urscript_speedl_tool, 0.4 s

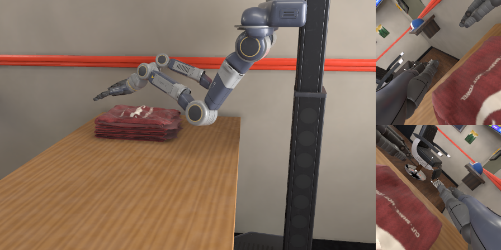R -278 378 1784, -26 97 -4, -96 -26 -12, 30, tips 56 104 75, 27 143 97, 4 154 102, -18 144 98, -39 123 85. L -303 387 1577, -23 97 9, 89 25 -38, 29, tips 56 -104 75, 27 -143 97, 5 -153 102, -18 -145 98, -40 -122 85. Base. Camera 1309, 0 28 96, 100 0 0

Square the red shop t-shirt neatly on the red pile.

speedl(in_tool([0.000, 0.000, 0.000, 0.00, 0.00, 0.00]), a=5) # right
rq_move(175) # right
set_thumb([0.000, 0.000, 0.000]) # right
set_index([0.000, 0.000, 0.000]) # right
set_middle([0.000, 0.000, 0.000]) # right
set_ring([0.000, 0.000, 0.000]) # right
set_little([0.000, 0.000, 0.000]) # right
speedl(in_tool([0.022, 0.051, 0.048, 0.06, -0.01, -0.07]), a=5) # left
rq_move(177) # left
set_thumb([0.000, 0.000, 0.000]) # left
set_index([0.000, 0.000, 0.000]) # left
set_middle([0.000, 0.000, 0.000]) # left
set_ring([0.000, 0.000, 0.000]) # left
set_little([0.000, 0.000, 0.000]) # left
set_base([0.000, 0.000, 0.000])
